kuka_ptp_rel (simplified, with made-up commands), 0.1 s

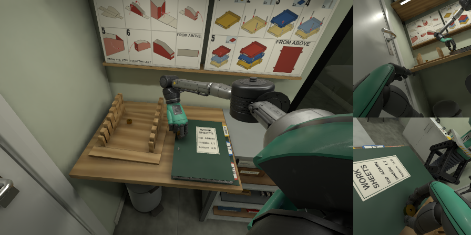R joints 77 46 -86 54 -79 109 27, 460 -377 863, 0 0 -100, -95 30 0, 16, tips 14 30 124, 24 61 125, 6 61 124, -10 42 56, -22 42 51. L joints -48 14 15 105 134 -62 -110, 218 199 780, 44 -68 -59, -62 25 -75, 96, tips 15 12 123, 21 -106 124, 4 -106 125, -13 -107 122, -28 -104 102. Torso joints 289. Base. Head -38 36. Camera 104 -53 1354, 59 -49 -64, -61 -79 5

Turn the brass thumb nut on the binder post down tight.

R: PTP_REL {A1 -1.65, A2 2.73, A3 2.15, A4 1.60, A5 3.76, A6 -4.07, A7 9.36}
R: GRIP(1.5)
